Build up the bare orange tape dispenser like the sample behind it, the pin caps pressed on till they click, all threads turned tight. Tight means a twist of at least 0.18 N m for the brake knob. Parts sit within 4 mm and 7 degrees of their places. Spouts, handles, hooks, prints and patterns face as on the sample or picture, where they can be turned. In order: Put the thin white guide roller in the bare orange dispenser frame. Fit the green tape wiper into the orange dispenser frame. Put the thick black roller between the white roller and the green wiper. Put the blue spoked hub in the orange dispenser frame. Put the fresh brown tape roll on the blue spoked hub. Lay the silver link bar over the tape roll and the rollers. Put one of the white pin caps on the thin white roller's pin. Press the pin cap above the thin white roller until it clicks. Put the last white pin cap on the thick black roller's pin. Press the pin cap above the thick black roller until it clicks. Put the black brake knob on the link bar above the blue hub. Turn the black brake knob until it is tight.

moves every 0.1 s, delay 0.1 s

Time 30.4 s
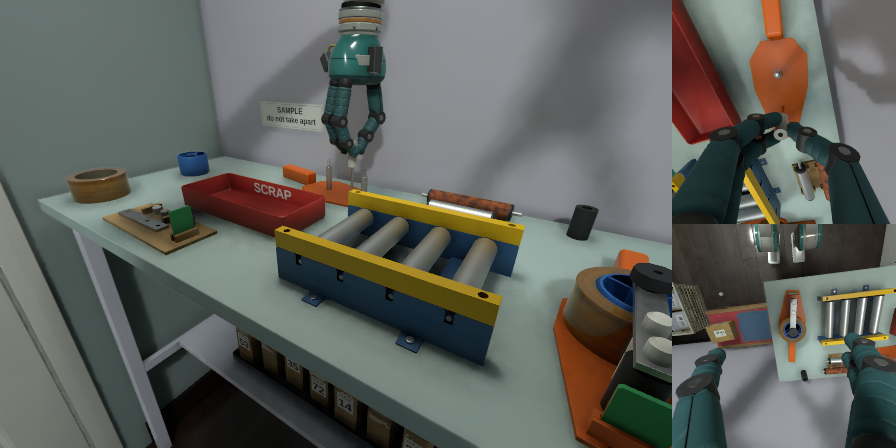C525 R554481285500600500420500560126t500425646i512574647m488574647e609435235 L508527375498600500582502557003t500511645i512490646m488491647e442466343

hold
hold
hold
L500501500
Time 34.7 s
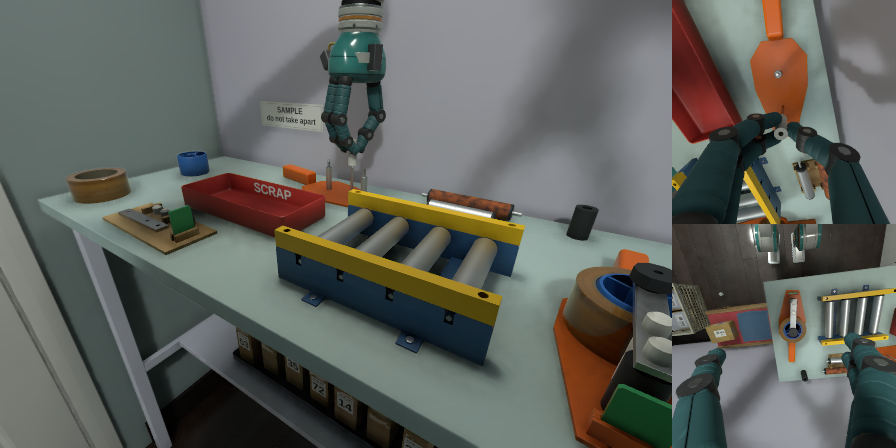C525 R554482285500600500420500560126t500425646i512574647m488574647e609435235 L508526375497600501582502557003t500511645i512490646m488491647e441466343

L500501499501500500500
hold
L500501500501500500500
hold
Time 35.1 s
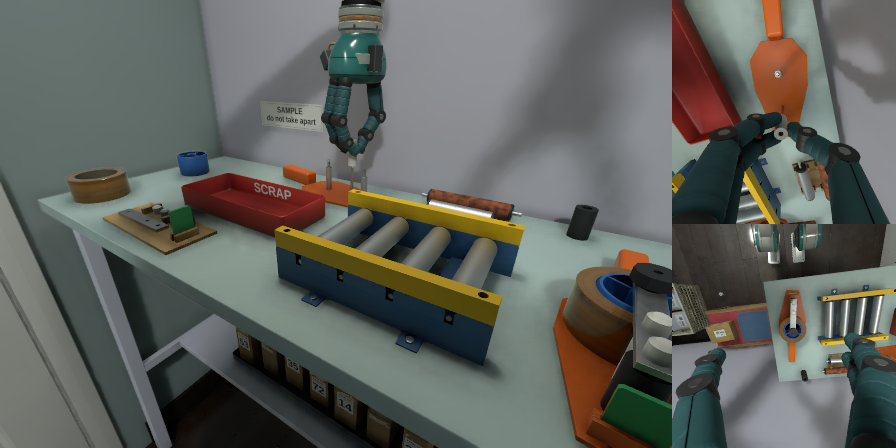C525 R554482285500600500420500560126t500425646i512574647m488574647e609435235 L508526375498600502582501557003t500511645i512490646m488491647e441466343

L500500500501500501500
L500500500
L500501500501500500500
hold
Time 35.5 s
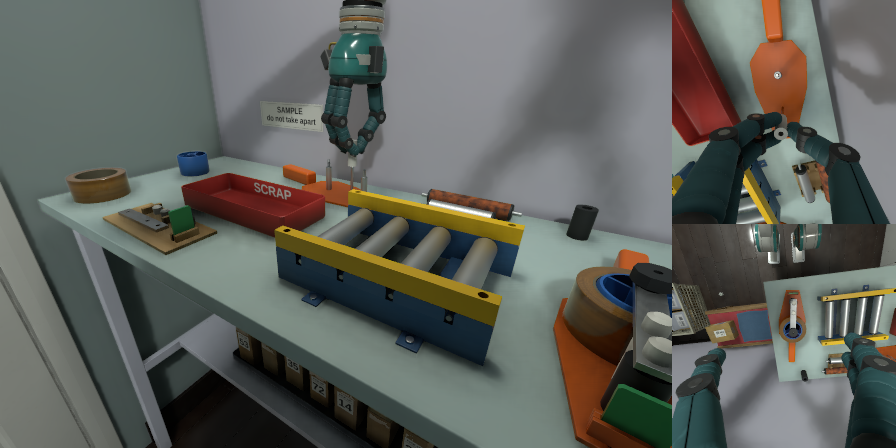C525 R554482285500600500420500560126t500425646i512574647m488574647e609435235 L508526375497600503582501557003t500511645i512490646m488491647e441466343

L500503500
L500504500
L500503500
hold
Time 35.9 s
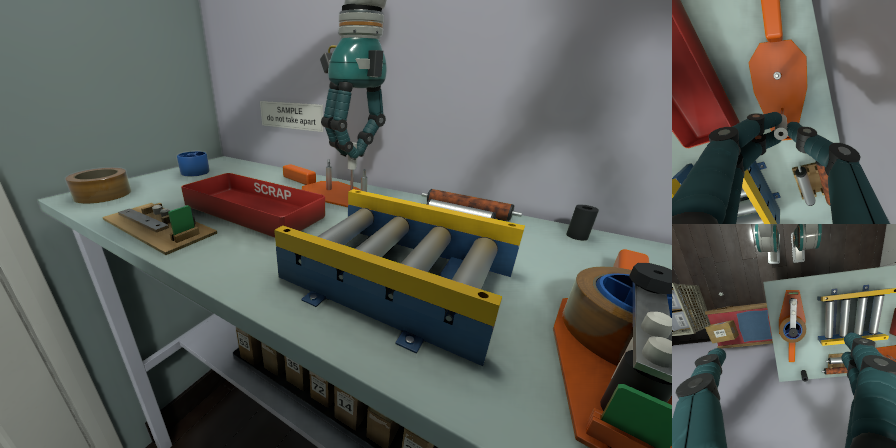C525 R554482285500600500420500560126t500425646i512574647m488574647e609435235 L508527375497600504582500557003t500511645i512490646m488491647e441466343

hold
L500509500
L500517500
L500521500
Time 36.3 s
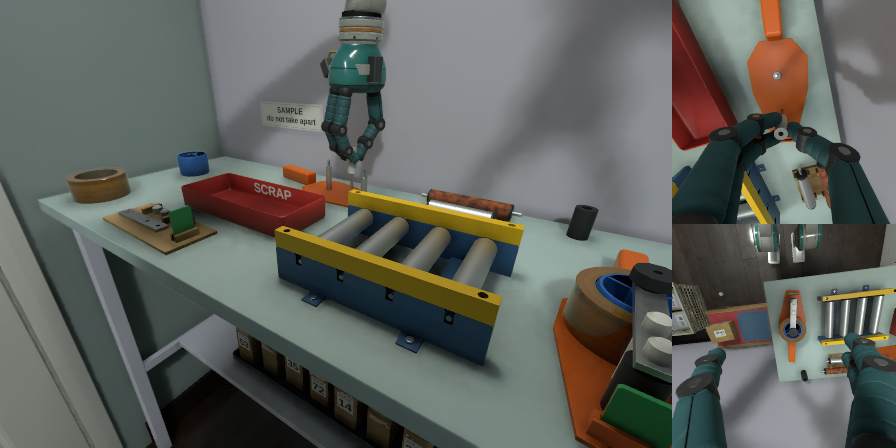C525 R554482285500600500420500560126t500425646i512574647m488574647e609436235 L508531375497600503582501557003t500511645i512490646m488491647e441468343

L500520500
L500518500
L500513499
L499508497
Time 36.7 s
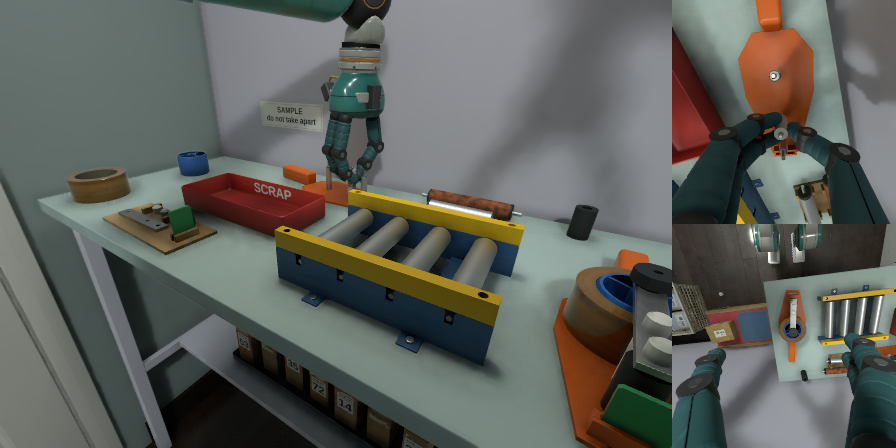C525 R554482285500600500420500560126t500425646i512574647m488574647e609435235 L508539375497600503582500557003t500511645i512490646m488491647e441471342

L499503495
L499500495
L499500494t500497499m500501500
Lt500499500i500501500
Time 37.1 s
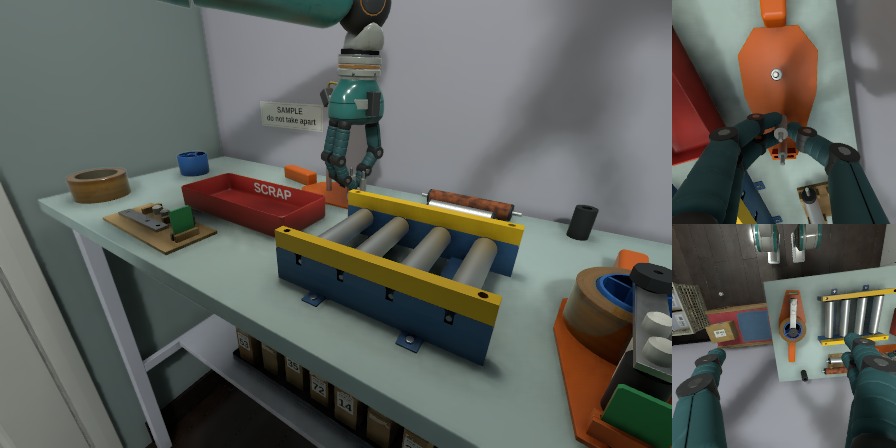C525 R554482285500600500420500560126t500425646i512574647m488574647e609435235 L508540372497600504582500557003t500511645i512490646m488491647e440471342

L499501499t500501500i500499500m500499500
L500502500t500502500i500498500m500498500
L500503500t500504500i500496500m500496500
Lt500504500i500496500m500496500
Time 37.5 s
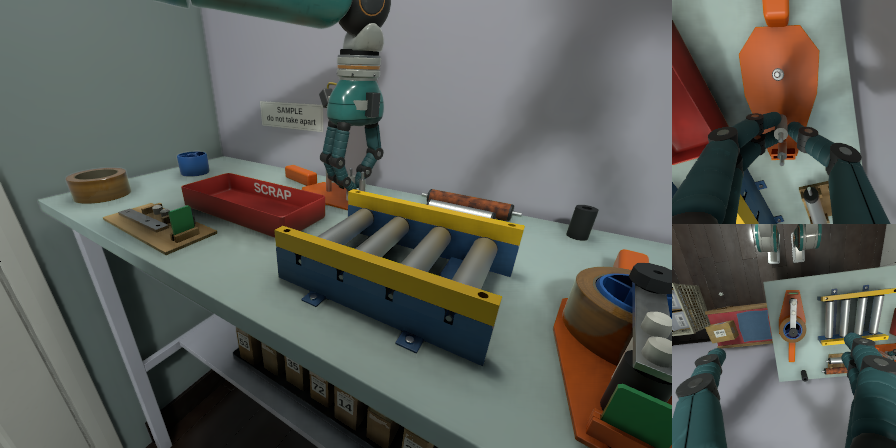C525 R554482285500600500420500560126t500425646i512574647m488574647e609436235 L507540372497600503582500557007t500513646i512488646m488489647e440472342

Lm500496500
hold
hold
L500489500
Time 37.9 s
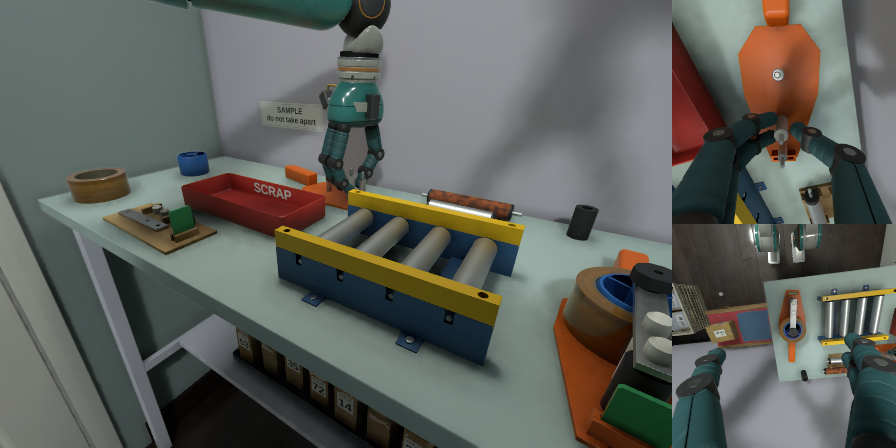C525 R554482285500600500420500560126t500425646i512574647m488574647e609435235 L507540372497600503582501557014t500516646i512485646m488485647e440472342

L499476499t500503500i500498500m500498500
L494465496500503500500m500498500e491481499
L487462492500509500500t500502500e484478497
L474473484499518500500e469479492
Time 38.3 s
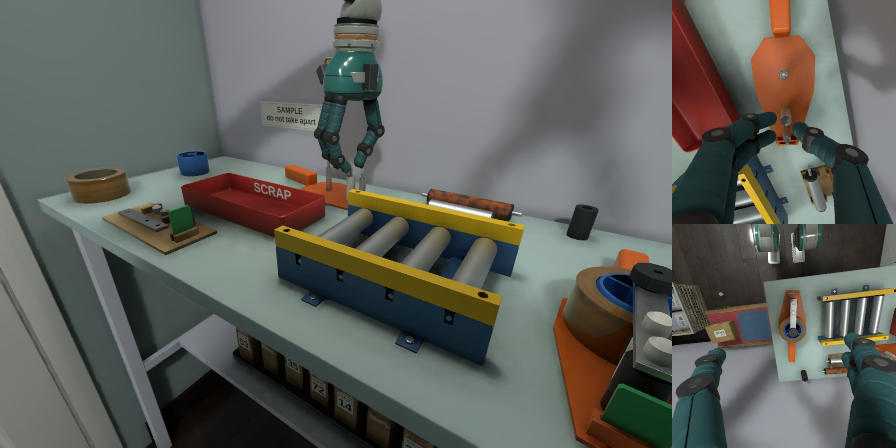C525 R554481285500600500420500560126t500425646i512574647m488574647e609435235 L504527370497600504586500552018t500518646i512483646m488484647e436464342

L461487476498525500500
L455496472498529500500
L455498471499530499500
L455500471499530499500
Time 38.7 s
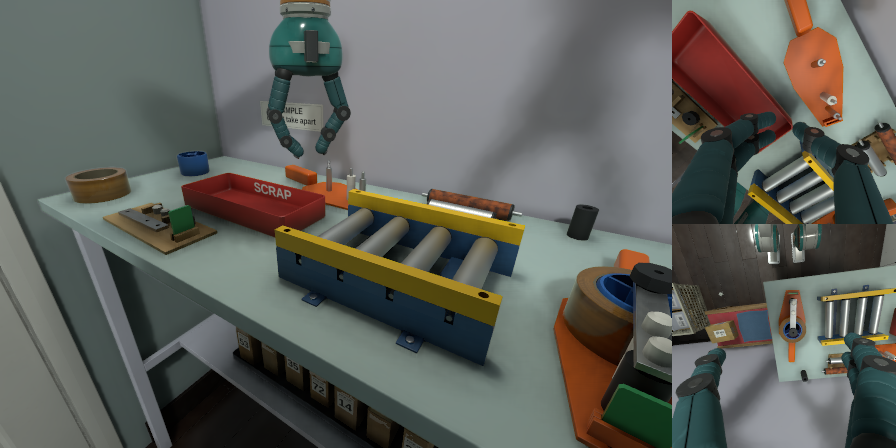C525 R554481285500600500420500560126t500425646i512574647m488574647e609435235 L486523359499600503599500512018t500518646i512483646m488483647e416456333

L455500472498530500500
L455500472498530500500
L455501472499530500500
L456505473499529500500
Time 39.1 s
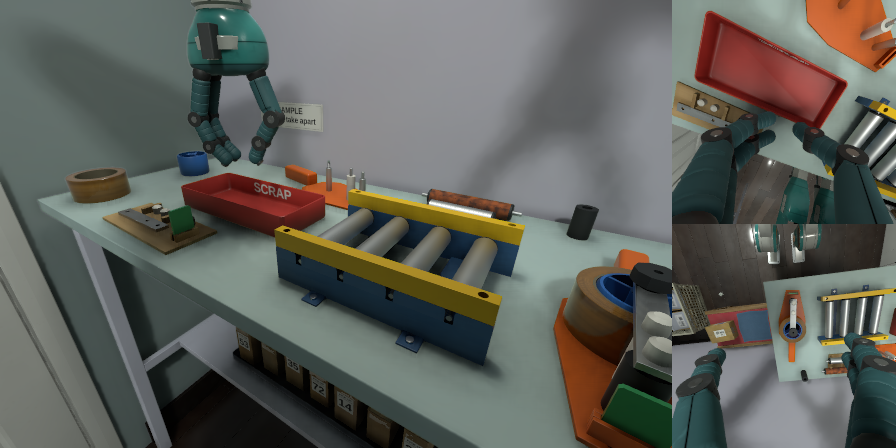C525 R554481285500600500420500560126t500425646i512574647m488574647e609436235 L466524346501600501594500467018t500518646i512483646m488483647e399442318

L460509475498527500500
L473514483499519500500
L486517492499509500500
L495514498499503500500
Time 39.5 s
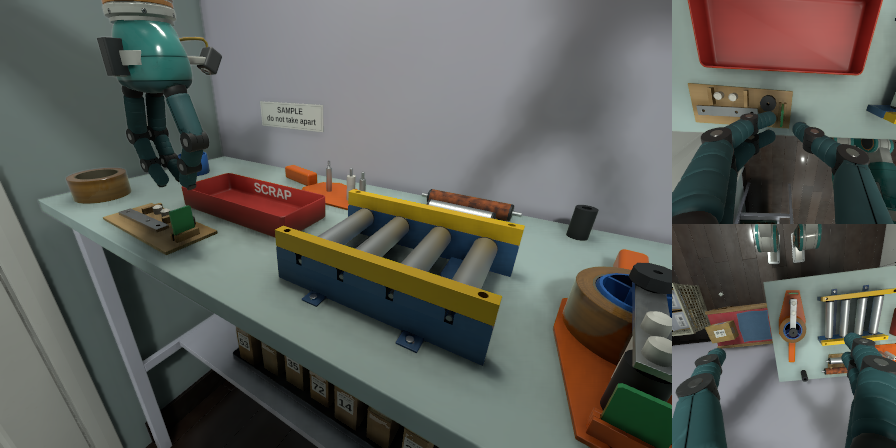C525 R554482285500600500420500560126t500425646i512574647m488574647e609436235 L453530338502600499581498442018t500518646i512483646m488483647e394434308

L499508500500501500500
L500503500
hold
hold
hold
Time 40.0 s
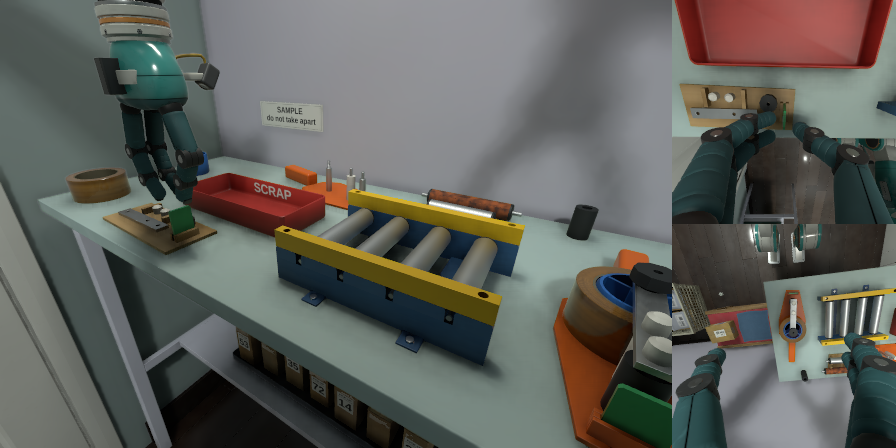C525 R554481285500600500420500560126t500425646i512574647m488574647e609435235 L453531338502600499581498441018t500518646i512483646m488483647e395435309

hold
L501508500t500498500m500502500
L501516499501500501500t500494498i500504499m500505498
L500516500t500496500i500503500m500504500
L500511500t500495498i500503499m500504499
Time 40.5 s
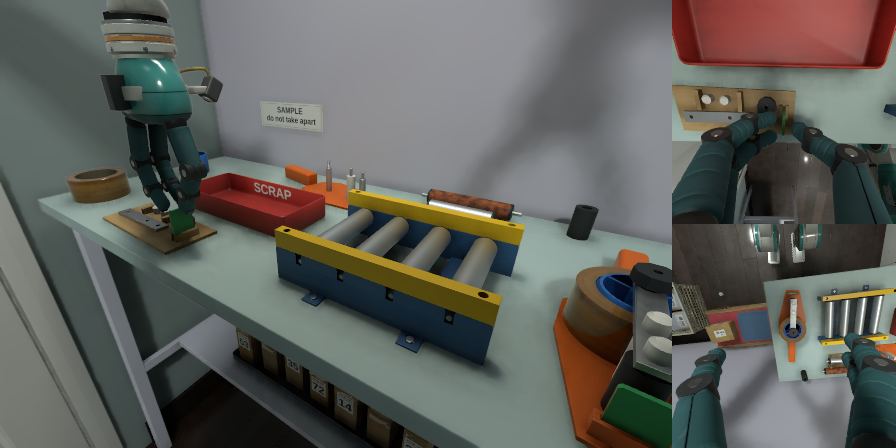C525 R554482285500600500420500560126t500425646i512574647m488574647e609435235 L454536338501600500581499441011t500514645i512485646m488487646e396437312

Lt500490496i500508497m500508497
Lt500499500i500501500m500501500
L500500500t500495499i500504499m500504499
Lt500492497i500506498m500507498
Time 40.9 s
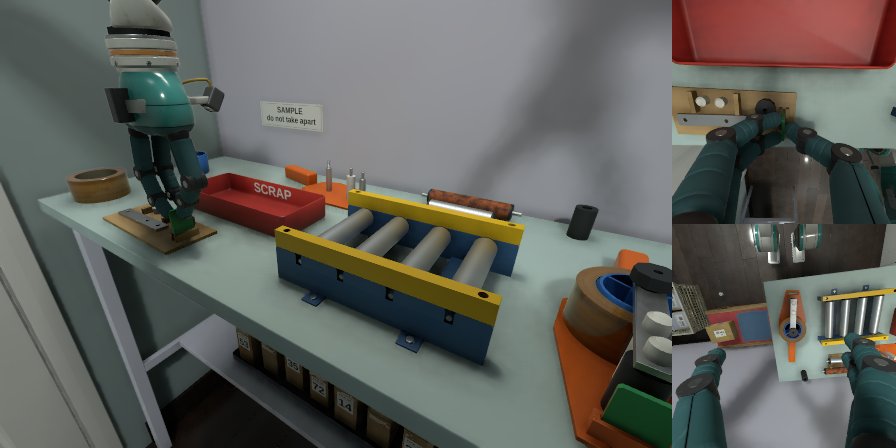C525 R554481285500600500420500560126t500425646i512574647m488574647e609435235 L454538338501600500581499441002t500509643i512489645m488491645e396438312

Lt500485493i500512496m500512495
hold
Lm500512495
Lt500487494i500510496
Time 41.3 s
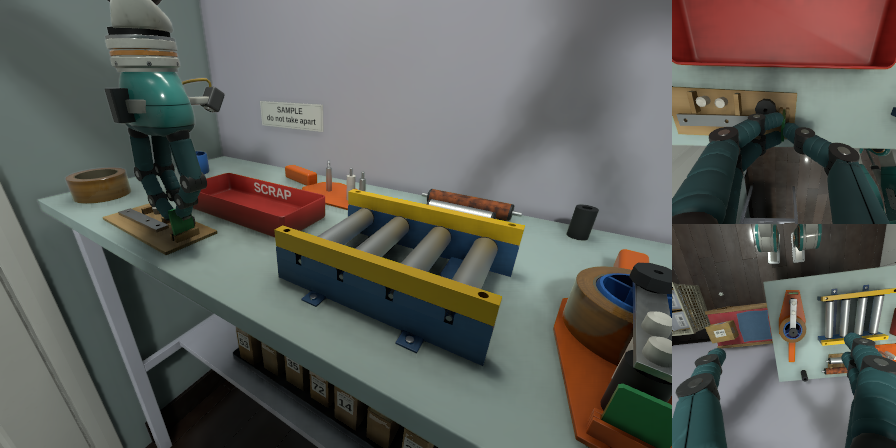C525 R554481285500600500420500560126t500425646i512574647m488574647e609435235 L454538338501600500581499441000t500507643i512491645m488492645e396438312

hold
hold
L500489500
L501475500i500511495m500513495
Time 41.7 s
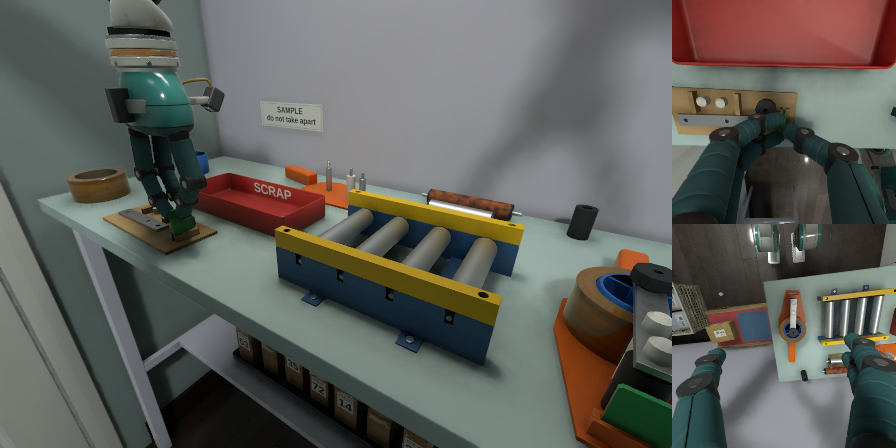C525 R554482285500600500420500560126t500425646i512574647m488574647e609435235 L454536338501600500581499441000t500507643i512491645m488492645e396437311

L505462501500501501500e494493489
L512456503501501502500e496499495
L527465509502502504500
L542481515502503507500
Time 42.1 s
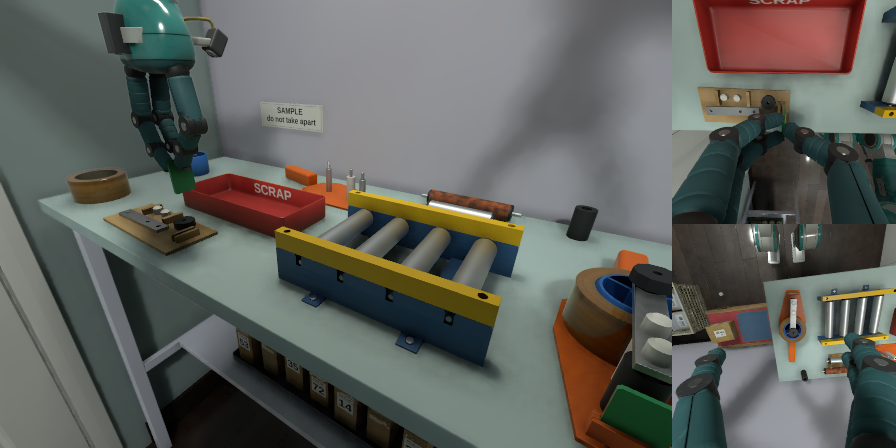C525 R554482285500600500420500560126t500425646i512574647m488574647e609436235 L459520340497600502580503440000t500507643i512491645m488493646e395437311

L551492518503504509500
L553498518504504510500
L553500518504503510500e560539546
L553501518503504509500
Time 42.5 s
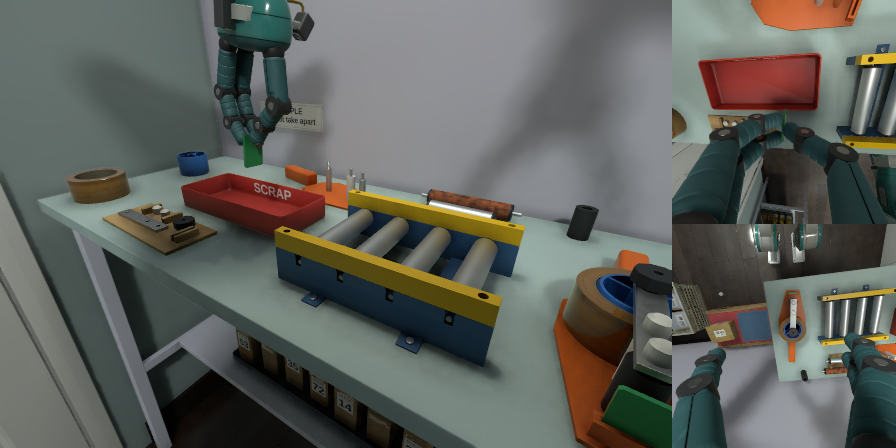C525 R553482284500600500421500561126t500425646i512574647m488574647e607436234 L481518348483598508574518436000t500507643i512491645m488493646e416456334

L554501518503504509500
L554502517504504510500e571512519
L553503516504504510500e571496511
L551506516503504509500e566487503
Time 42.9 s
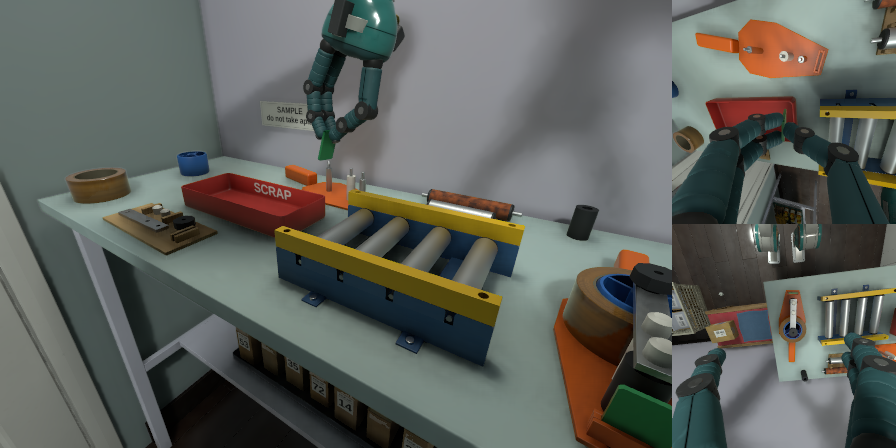C525 R553482284500600500421500561126t500425646i512574647m488574647e607436234 L505518356469594514567532433000t500507643i512491645m488493646e448461343

L540520513502503506500e553491498
L528531510502503504500e539504497
L513535505e521516499
L504528502501501500500e508515500
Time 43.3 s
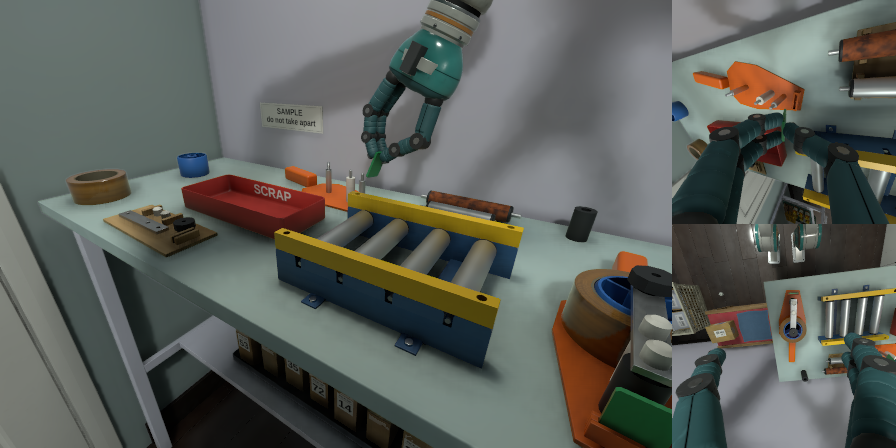C525 R553479285500600500420500560126t500425646i512574647m488574647e608433235 L517527361462591518562539432000t500507643i512491645m488493646e466460342

L500517501e501507500
L499510499
hold
hold
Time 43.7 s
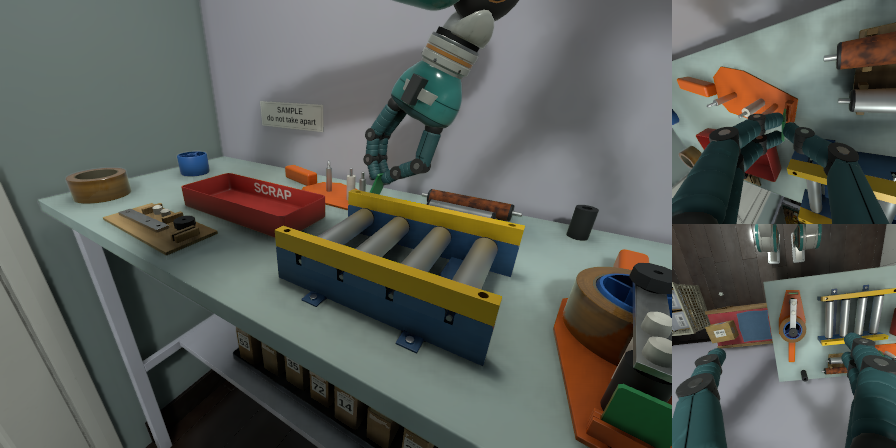C525 R554482285500600500420500560126t500425646i512574647m488574647e609435235 L518534361463591519562539431000t500507643i512491645m488493646e467464342

hold
L500500500
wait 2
L500502500501501502500
L500504500501502504500
L500504499
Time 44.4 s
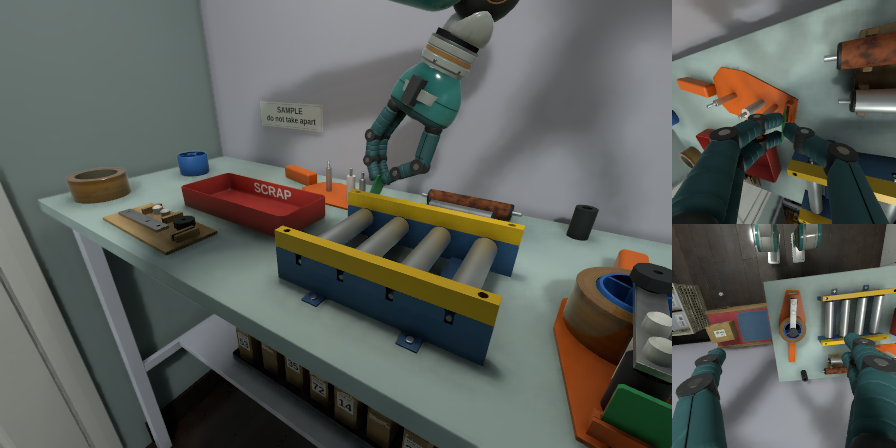C525 R554482285500600500420500560126t500425646i512574647m488574647e609436235 L518534361461590520560541431000t500507643i512491645m488493646e468465342

L500502499
L500502499
L501502499
L501501498
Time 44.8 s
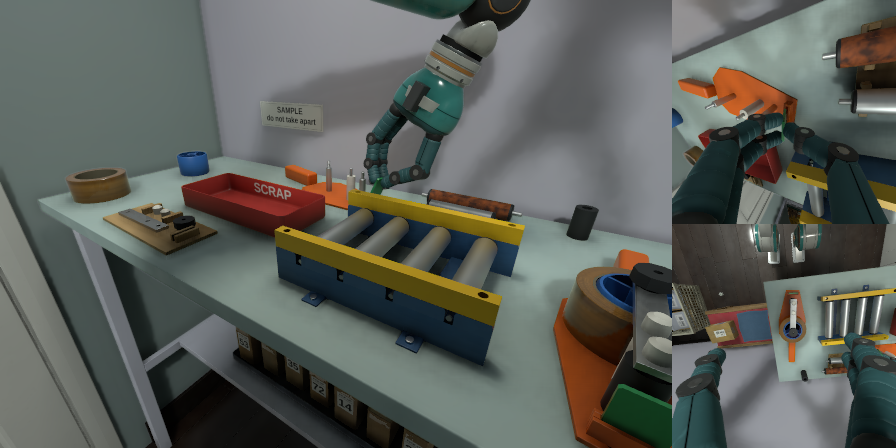C525 R554481285500600500420500560126t500425646i512574647m488574647e609435235 L518535360460590520559542431000t500507643i512491645m488493646e469465342

L501501499498500498500
L500500503494500494500
L499500507490500491500
L496500507490501488500
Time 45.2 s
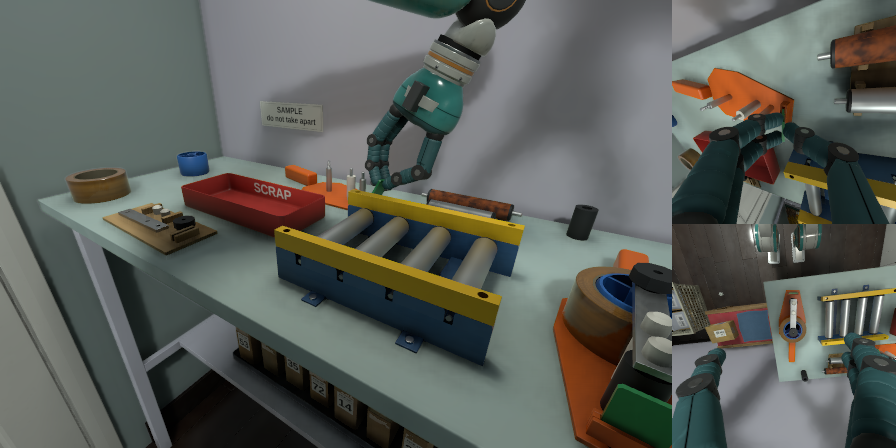C525 R554482285500600500420500560126t500425646i512574647m488574647e609435235 L518535361465593515561534429000t500507644i512492645m488493646e465465343

L494501505493501486500
L493502503496501486500
L493502502499501486500
L493503500501501487500
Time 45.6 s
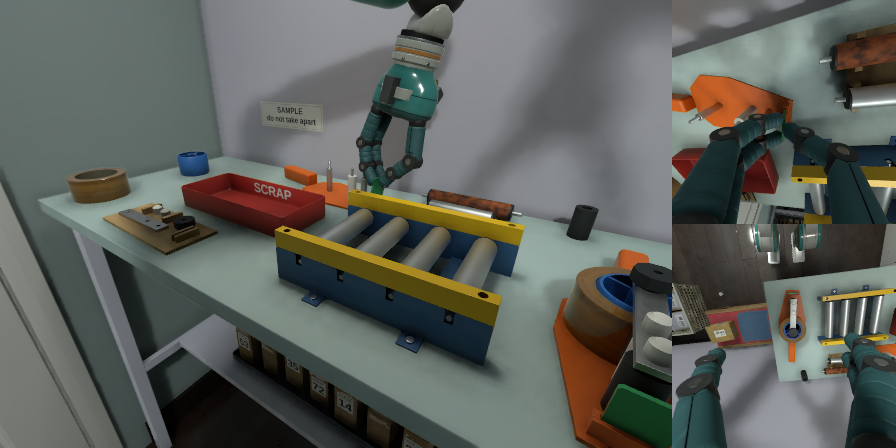C525 R554482285500600500420500560126t500425646i512574647m488574647e609436235 L517535363488599506565513425000t500507643i512492645m488493646e451465344

L494504499501500489500
L496503500500500493500
hold
hold
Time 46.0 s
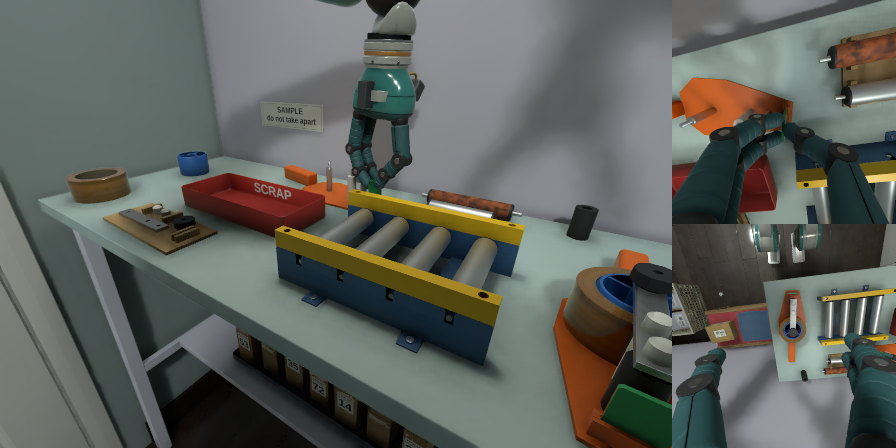C525 R554482285500600500420500560126t500425646i512574647m488574647e609436235 L515536362499600507566506425000t500507643i512492645m488493646e444464343

hold
L500507500t500483491i500513495m500516492
L500512500t500476484i500519490m500522487
L499513500t500475484i500520490m500523487
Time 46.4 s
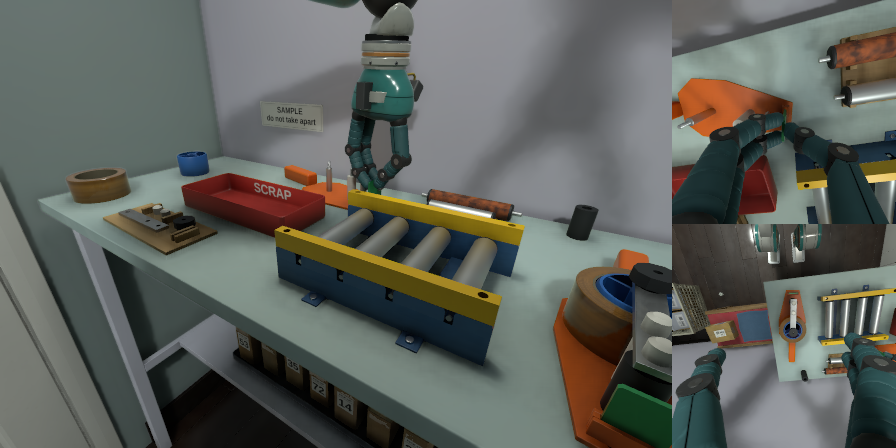C525 R554481285500600500420500560126t500425646i512574647m488574647e609435235 L515538362499600507566506425000t500507643i512492645m488493646e444465343

L499512499t500474483i500521489m500523487
Lt500475484
Lm500522488
hold
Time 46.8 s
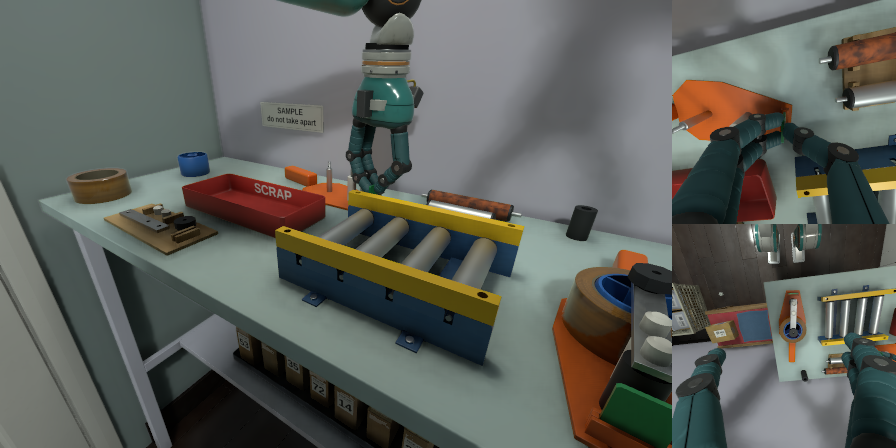C525 R554482285500600500420500560126t500425646i512574647m488574647e609436235 L516538363499600507566506425000t500506643i512492645m488493645e444466343

hold
L498506499t500486493i500511495m500512495
L498502499500500501500t500501500i500501500m500501500
L499501499501500502500t500501500i500499500m500499500
L500502499503500504500t500502500i500498500m500498500
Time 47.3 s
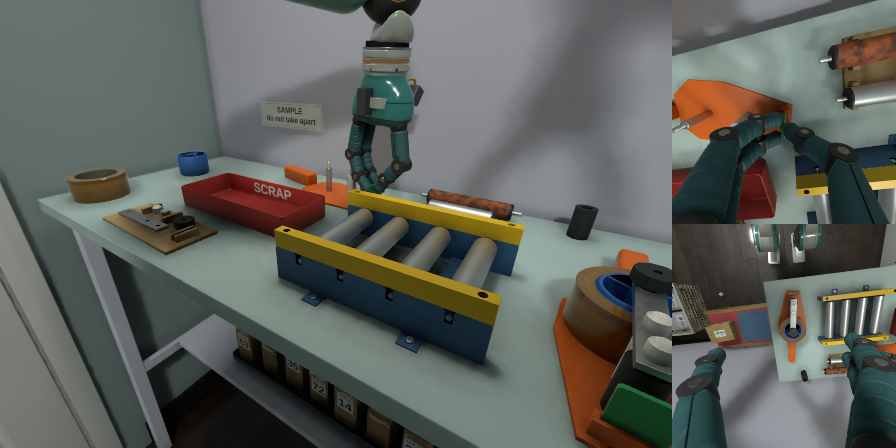C525 R554482285500600500420500560126t500425646i512574647m488574647e609436235 L515538362498600508565507425000t500508643i512491645m488492645e444465343

L501501498507500506500t500503500i500496500m500497500
L502500497508500507500
L502500498506500505500m500498500
Li500500499
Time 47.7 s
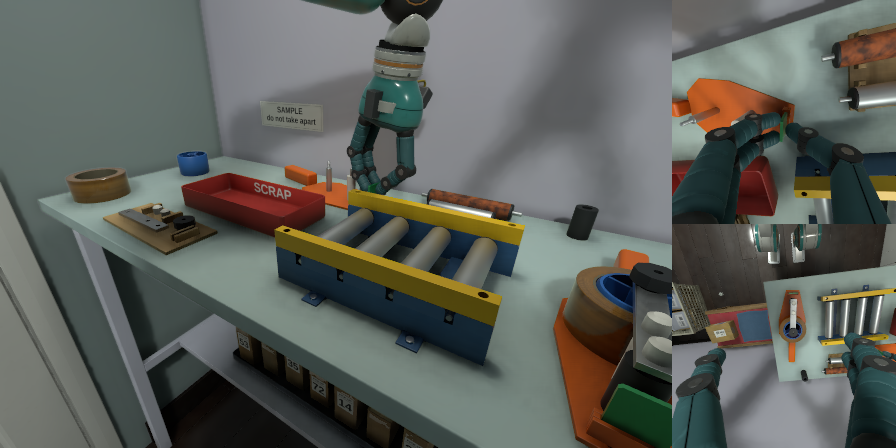C525 R554481285500600500420500560126t500425646i512574647m488574647e609435235 L516538362490598518564520426006t500511643i512487645m488488645e449465343

Li500501500
Lt500501500i500500501m500499500
L500498500t500503501i500498501m500497500
L500489500t500504502i500497501m500497501
L501478499500499499500t500508502i500494501m500494501
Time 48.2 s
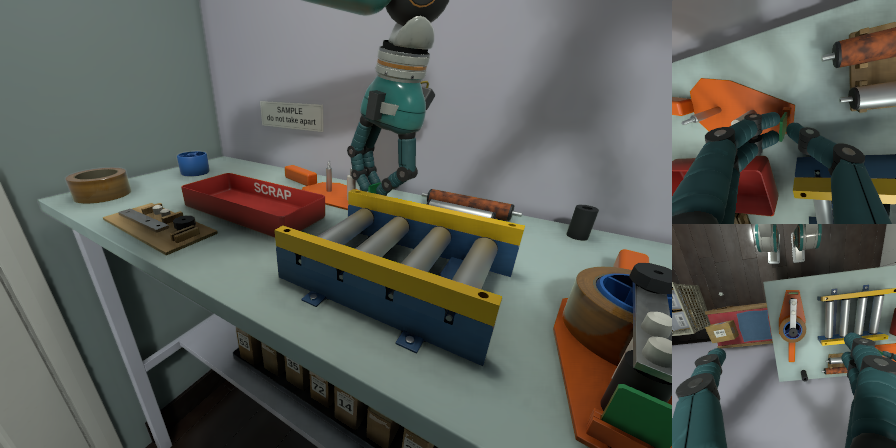C525 R554481285500600500420500560126t500425646i512574647m488574647e609435235 L516537362489598518564520426009t500513644i512487646m488487645e448464343

L507469497500492497500t500513501i500488501m500489501
L514466495500483495500
L522477493501474493500e514491500
L527492491501468491500e518497500
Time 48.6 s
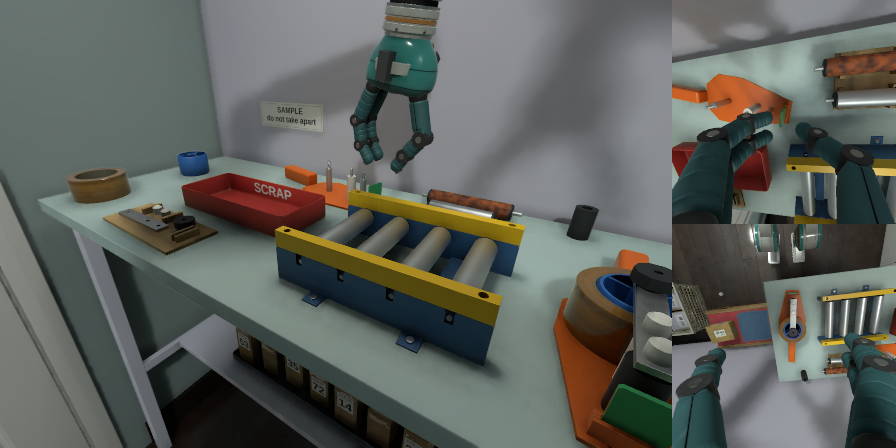C525 R554481285500600500420500560126t500425646i512574647m488574647e609435235 L520524360492598517578516439031t500525645i512476647m488477647e451460343

L529499491500465491500m500498500
L529500491500464491500
L528500490500464490500
L529500490499464490500
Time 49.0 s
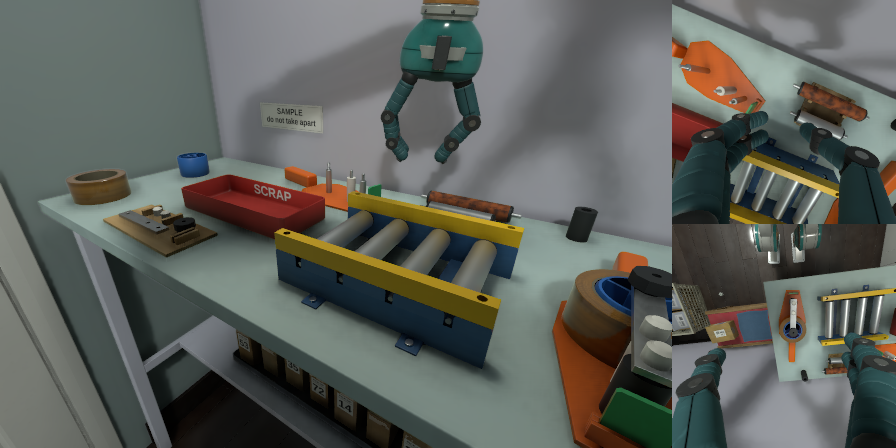C525 R555482289500600500420500560126t500425646i512574647m488574647e610436239 L535524359499599514600502495034t500526645i512475647m488475647e460462347

L529501491498464491500
L529500491497464491500
L528500491497464491500
L528500491497464491500
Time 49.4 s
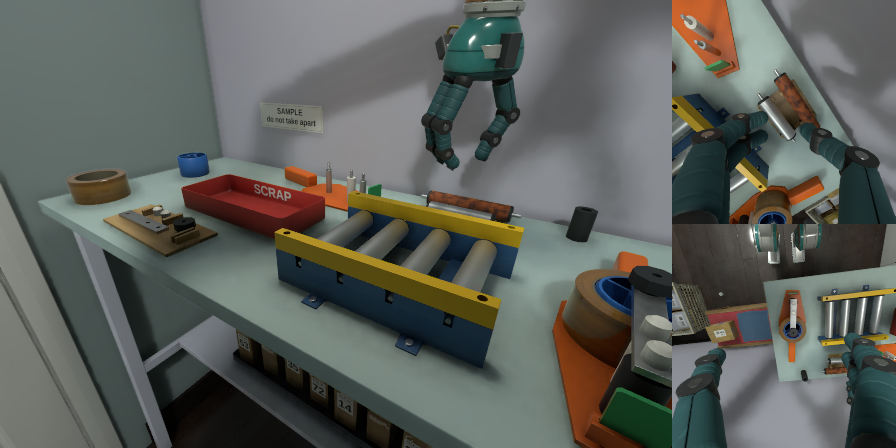C525 R555482289500600500420500560126t500425646i512574647m488574647e610436239 L546524355505599512590491542034t500526645i512475647m488474647e469465346

L529500490496465492500
L529500490495465492500
L528500491494464492500
L528500491494464492500
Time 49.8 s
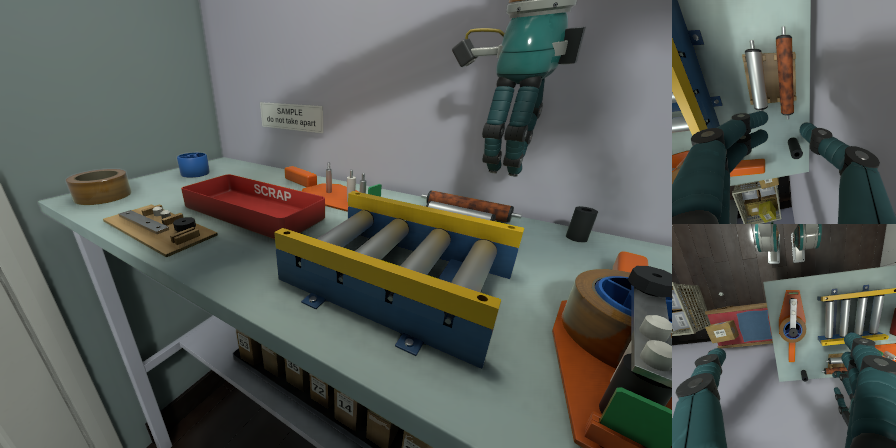C525 R555482289500600500420500560126t500425646i512574647m488574647e610436239 L559524351512599510554485583035t500526645i512475647m488474647e478468343

L528500491493464492500e518502494
L528501491493465492500
L528505491492466493500
L526510491492468493500
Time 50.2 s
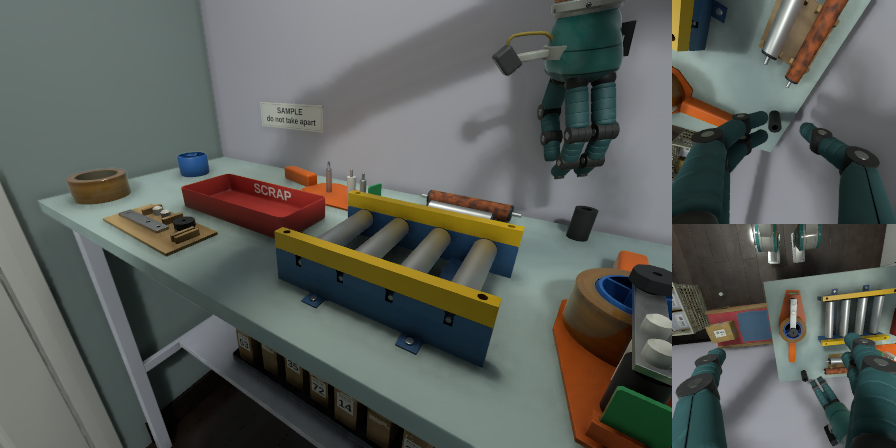C525 R554482285500600500420500560126t500425646i512574647m488574647e609436235 L573524342520598507497494600035t500526645i512475647m488474647e486469336

L517517494495478495500
L508520497497489498500
L503515499499496499500
L501508500
